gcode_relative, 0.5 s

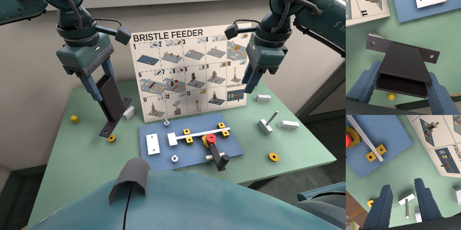R 400 -300 982, 0 0 -100, 94 -34 0, 32. L 445 95 1002, 0 0 -100, -90 44 0, 61. Base. Head -12 50. Camera 105 -16 1257, 63 -13 -77, -21 -98 0

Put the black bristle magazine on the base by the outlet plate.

T1 G91 G1 X0.3 Y0.1 Z0.3
T2 G91 G1 X-54.5 Y-94.7 Z24.0 A0.3 B0.1 C15.9 S51.2
